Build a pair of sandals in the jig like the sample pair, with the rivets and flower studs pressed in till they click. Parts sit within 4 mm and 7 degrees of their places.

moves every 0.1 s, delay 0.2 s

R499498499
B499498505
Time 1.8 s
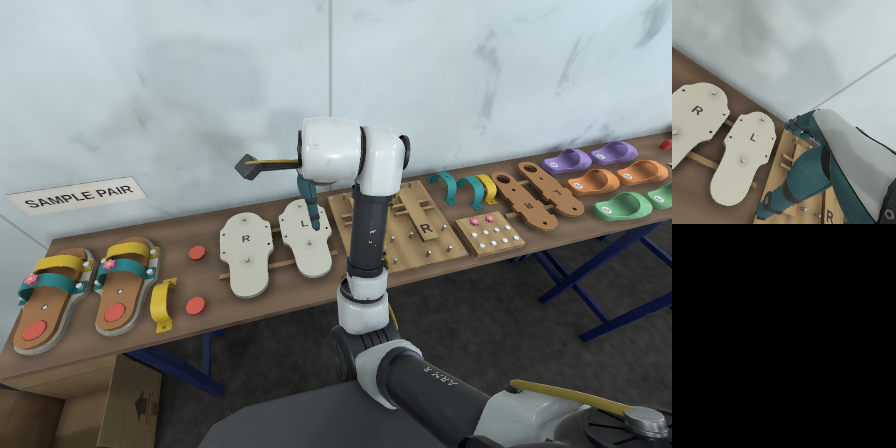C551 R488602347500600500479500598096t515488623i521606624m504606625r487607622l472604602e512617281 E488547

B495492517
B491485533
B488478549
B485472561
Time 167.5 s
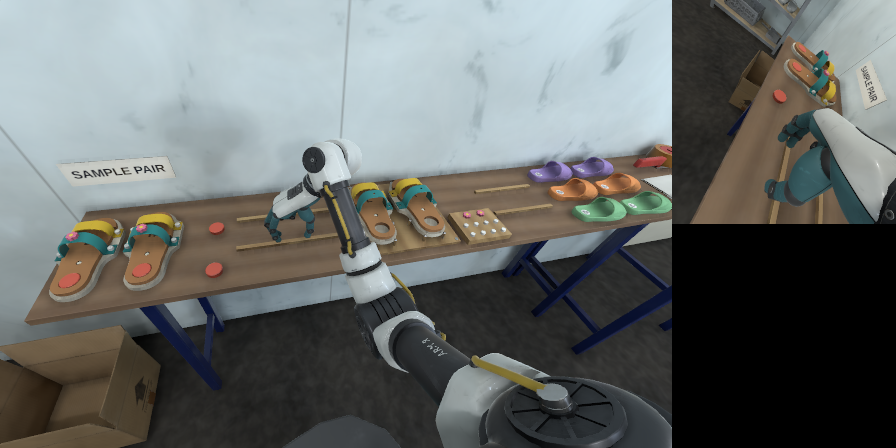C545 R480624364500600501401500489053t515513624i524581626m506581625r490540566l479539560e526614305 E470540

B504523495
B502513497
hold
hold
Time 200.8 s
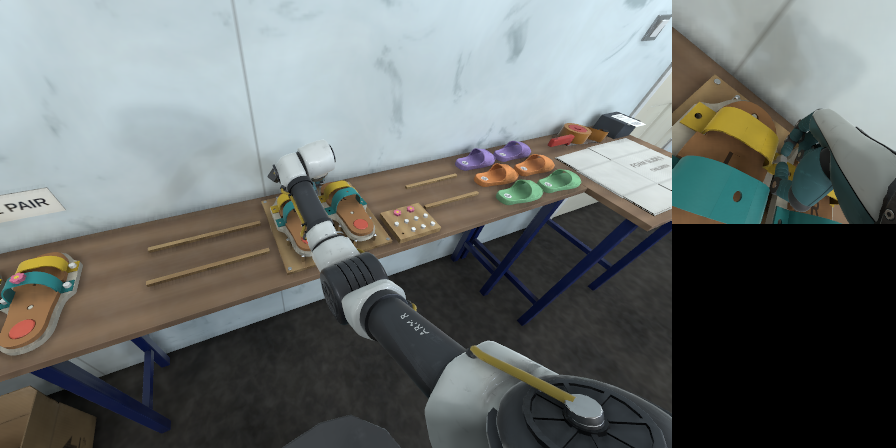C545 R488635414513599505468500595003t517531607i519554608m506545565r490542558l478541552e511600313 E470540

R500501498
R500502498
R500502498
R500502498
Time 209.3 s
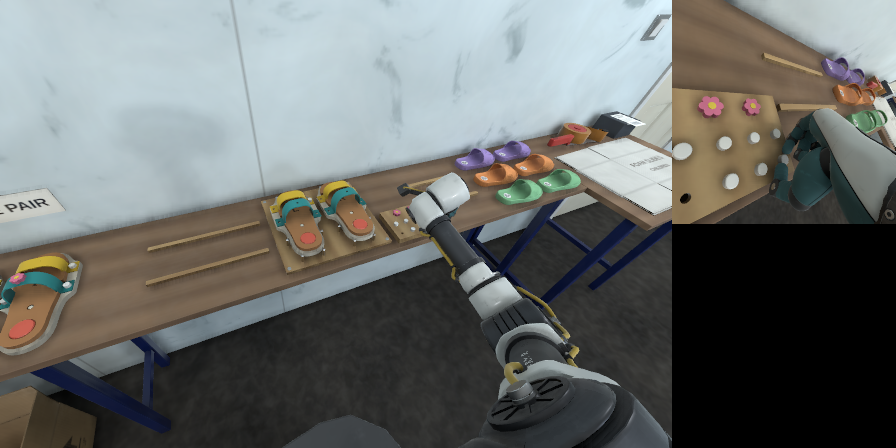C545 R578645397510599497537499593006t517529606i519556607m506543575r490540566l479539559e579608297 E470540

Rt500504499i500499499m500500498r500500499l500500499
Rt500506499i500498499m500500497r500500497l500500497
Rm500500497
Ri500497499m500500497r500500497
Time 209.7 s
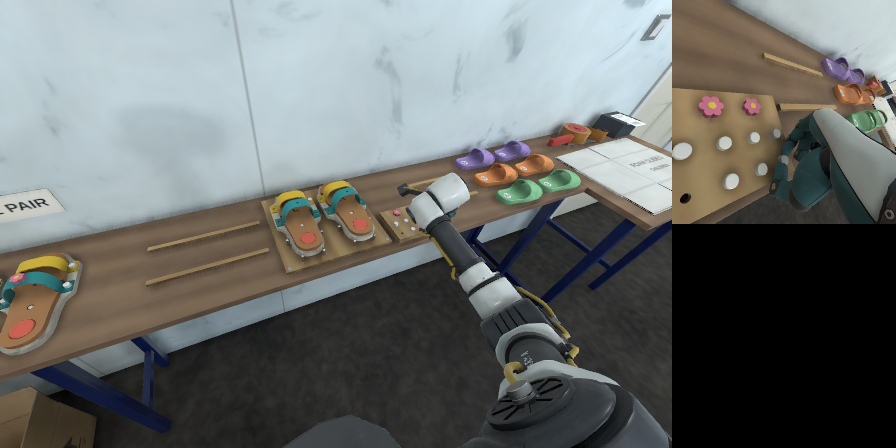C545 R578645397510599497537499593002t517532606i519555607m507543572r490540564l479539558e579608297 E470540

Rm500500497r500500497l501501498
Rm500500497l501501498
Rm500500497r500500497l501501498
R500498499m500500497r500501497l500500498
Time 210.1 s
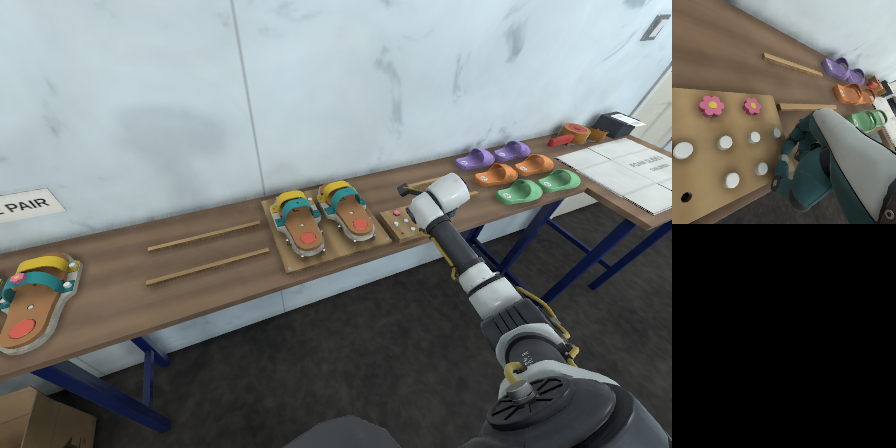C545 R578645397510599497537499593002t517533607i519556607m507544569r490540561l479540555e579608297 E470540

R500494499
R500490499i501496498m500500497r500501498l500501498
R500486499t500500499i501496498m500501498r500501499
R499481498m500501500r500501500l501500500
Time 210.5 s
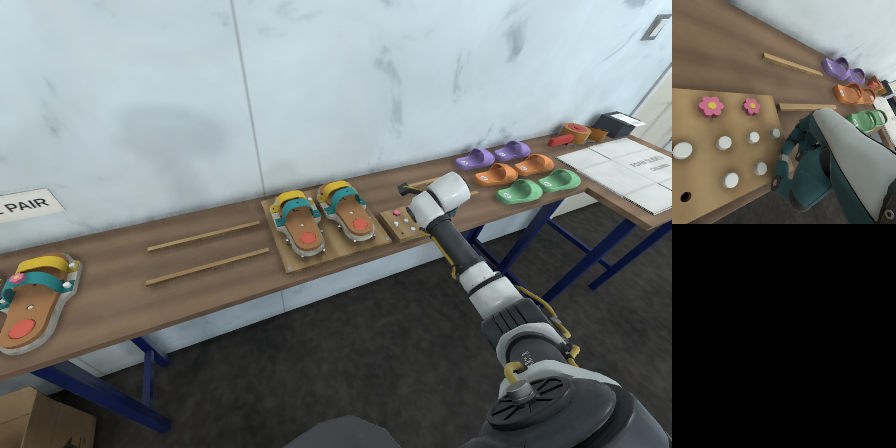C545 R578643397510599496537500593002t517533607i519556608m507544566r490541558l479540553e579608297 E470540

R499475498m500500502r500500501l500499501
R493471499500499500500t500500499i500497499r500500502l500499502
R482470500500496500500m500500502
R467476500500492500500
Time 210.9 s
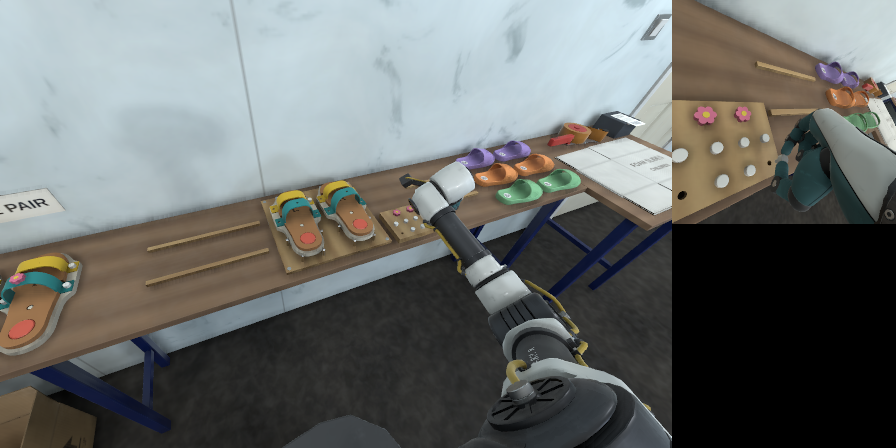C545 R576633397510599496536500593003t518532606i519556608m507544567r490542559l478540554e581604298 E470540

R453483500500489500500
R445488500500487500500
R441490500500486500500
R442490500500485500500
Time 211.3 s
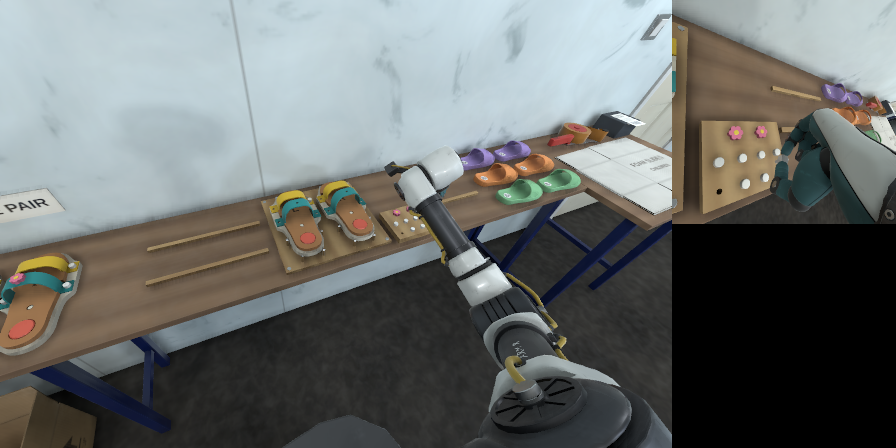C545 R560627398510599498523500597003t518532606i519555608m507544568r490542560l478540554e570609302 E470540

R443491500500485500500
R443490500500486500500
R443490500500486500500
R443490500501486500500
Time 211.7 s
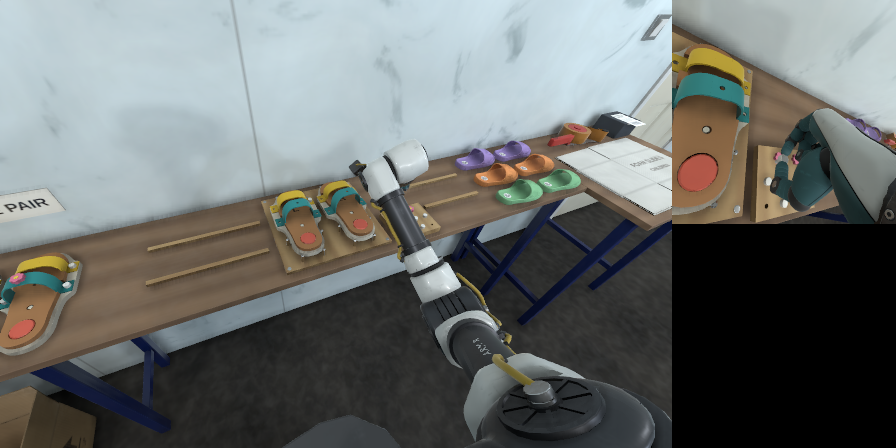C545 R533624398511599500500500600003t518532606i519555608m507544568r490542560l478540554e550613306 E470540

R442491500501486500500
R443491500500486500500
R445492500500486501500
R453498500500488501500
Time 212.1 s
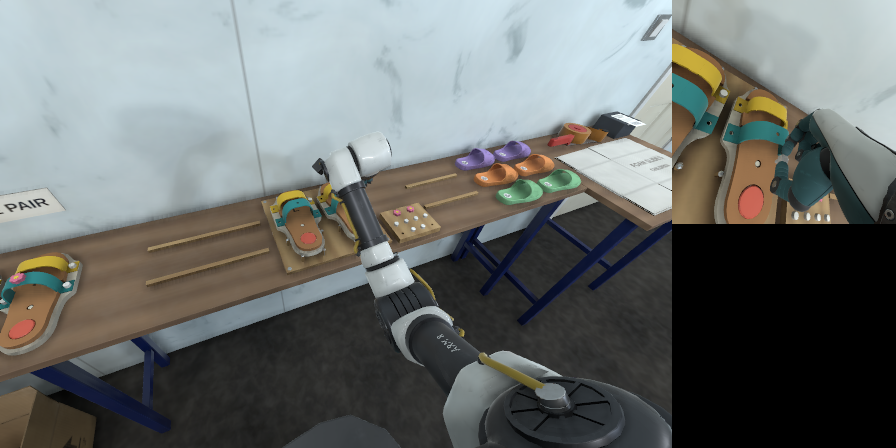C545 R512621399511599502482500598003t518532606i519555608m507544568r490542560l478540554e530612308 E470540

R463507500500490500500
R474516500500493500500
R485522499
R493526498
